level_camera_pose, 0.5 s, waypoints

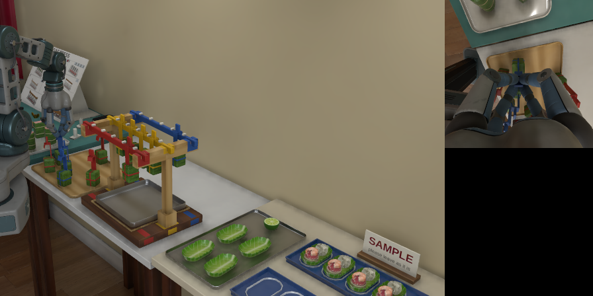R -571 743 1849, 0 100 0, 97 0 -23, 9, tips 0 -14 156, 14 0 156, 0 14 156, -15 0 156. Base. Camera 879, 1 39 92, 100 -3 0
R357686712500600500597500477009t500500500i500500500m500500500r500500500 B500500500

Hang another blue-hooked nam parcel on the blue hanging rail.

R357659711502600506594500466000t500506498i490500494m500490495r511500494
